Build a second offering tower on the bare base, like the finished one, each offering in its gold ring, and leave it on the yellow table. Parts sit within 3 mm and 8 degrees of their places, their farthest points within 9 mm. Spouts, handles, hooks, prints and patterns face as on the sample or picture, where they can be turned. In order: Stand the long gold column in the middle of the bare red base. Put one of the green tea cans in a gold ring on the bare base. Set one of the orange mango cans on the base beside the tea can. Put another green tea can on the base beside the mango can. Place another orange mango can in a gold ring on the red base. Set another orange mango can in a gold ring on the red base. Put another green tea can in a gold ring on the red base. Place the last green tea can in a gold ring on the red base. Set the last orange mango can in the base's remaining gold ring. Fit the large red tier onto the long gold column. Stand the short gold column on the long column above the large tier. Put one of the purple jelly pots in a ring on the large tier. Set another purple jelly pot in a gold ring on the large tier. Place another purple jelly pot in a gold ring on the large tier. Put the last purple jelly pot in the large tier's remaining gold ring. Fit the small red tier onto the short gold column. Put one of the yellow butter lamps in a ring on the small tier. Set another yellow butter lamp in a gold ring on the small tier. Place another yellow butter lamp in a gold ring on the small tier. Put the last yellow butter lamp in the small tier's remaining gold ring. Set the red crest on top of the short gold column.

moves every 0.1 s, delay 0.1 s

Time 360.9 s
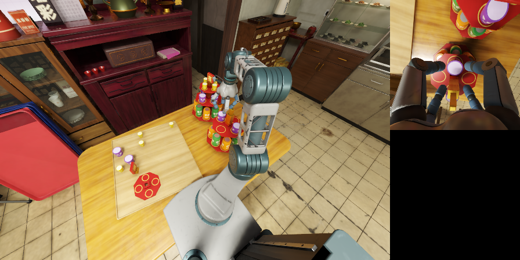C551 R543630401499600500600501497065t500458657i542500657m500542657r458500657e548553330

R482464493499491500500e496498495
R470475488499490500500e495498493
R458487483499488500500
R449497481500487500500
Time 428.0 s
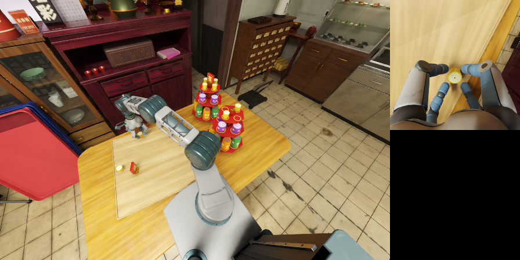C551 R402688393500600500500500600046t500467658i533500657m500532658r468500658e457597354

R500505500
R500502500
hold
Rt500505500i495500500m500496500r504500500
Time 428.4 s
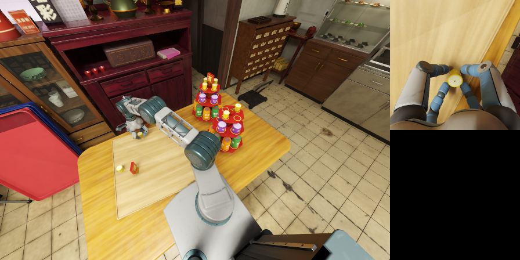C551 R402690393500600500500500600043t500469658i531500657m500531657r469500657e457598354

hold
Rt500506500i495500500m500496500r504500500
Rt500505500i495500500m500496500r504500500
Rt500505500i495500500m500496500r504500500
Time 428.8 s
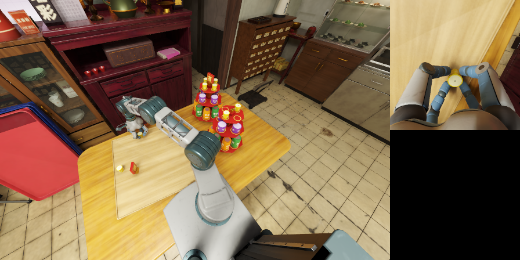C551 R402690393500600500500500600033t500475658i526500657m500527657r473500657e457598354

Rt500506500i495500500m500496500r504500500
Rt500500499i499500500m500501500r501500500
Rt500504498i495500498m500495498r504500498
Rt500507496i490500495m500490495r509500496
Rt500509496i487500494m500487494r512500495
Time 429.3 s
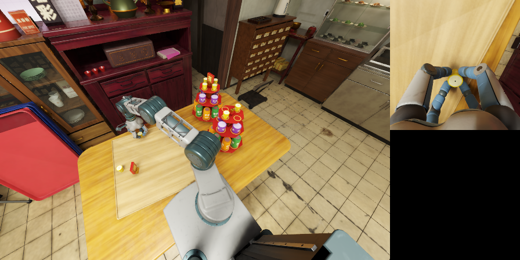C551 R402690393500600500500500600030t500477658i524500658m500526658r475500657e457598354

hold
Rm500488495
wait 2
R501495500e504501500
R502490500e505498500
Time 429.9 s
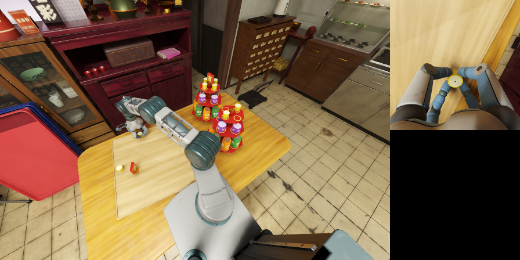C551 R402690393500600500500500600027t500478657i522500657m500525657r476500657e457598354

R509482501
R516475501
R528468501
R538465501
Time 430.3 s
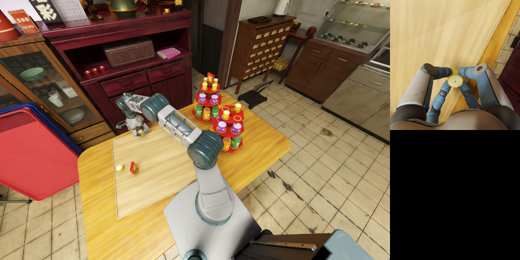C551 R406683393500600500500500600027t500478657i522500657m500525657r476500657e462593354

R545465502
R548467501
R550470501
R551471502
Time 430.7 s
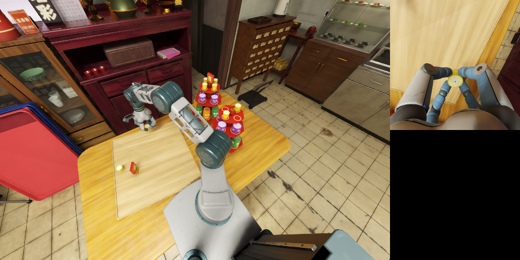C551 R423669394499600500500500600027t500478657i522500657m500525657r476500657e477578352

R551472502
R551474502
R551475501
R552475502
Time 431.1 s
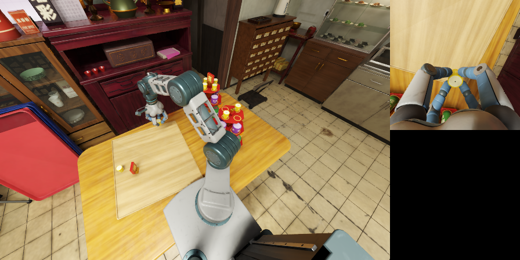C551 R444658395499600500500500600027t500478657i522500657m500525657r476500657e495567349

R552475502e541486488
R553476502
R553477502
R552477501499501499500
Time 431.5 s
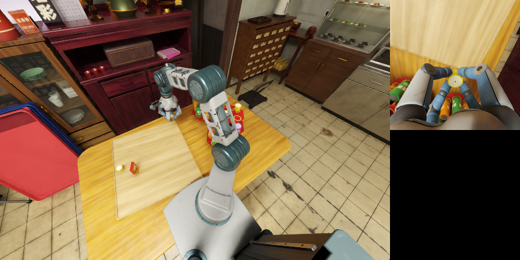C551 R466647395499600500500500600027t500478657i522500657m500525657r476500657e512560344

R552477501
R553477502
R552477502
R552478502
